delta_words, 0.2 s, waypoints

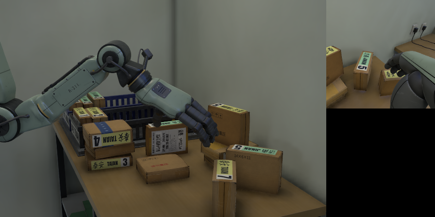R 52 364 1073, 27 90 34, 80 -1 -60, 115, tips 18 -30 137, 27 143 138, 5 143 139, -17 143 134. Base. Camera 521, 0 27 96, 100 1 0

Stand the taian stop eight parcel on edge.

R left 15 down 1 away 25 tipnear 8 ccw 13 tipleft 5t501500500i500500500m501500500r500500501 B500500500
